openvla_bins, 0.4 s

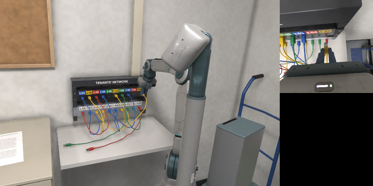R 22 4 1407, -22 74 63, 92 -6 39, 13. Base. Camera 660, 5 -95 -30

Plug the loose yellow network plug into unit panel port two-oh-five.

124 131 140 128 132 129 0 128 128 128
